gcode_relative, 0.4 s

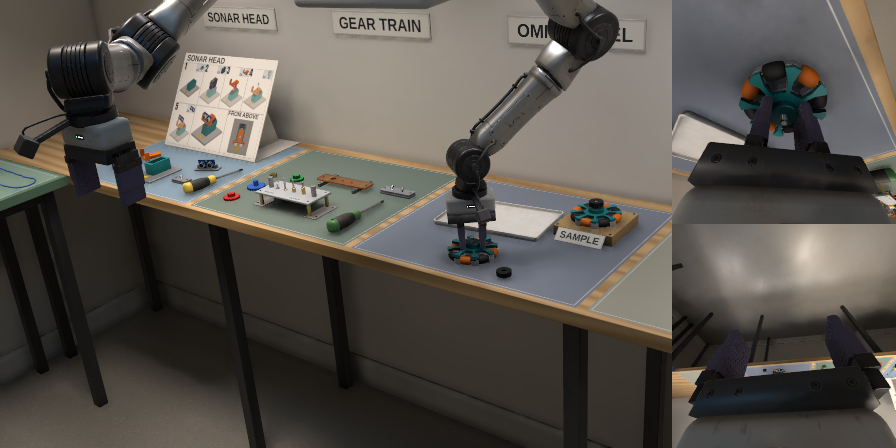R 630 -55 1204, 0 0 -100, 0 -100 0, 94. L -74 114 855, 0 0 -100, 56 -83 0, 29. Base. Camera 1293 938 1600, -69 -60 -39, -61 78 -11

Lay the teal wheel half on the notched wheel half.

T2 G91 G1 X-0.2 Y0.1 Z-1.9 A0.0 B0.0 C0.0 S22.8
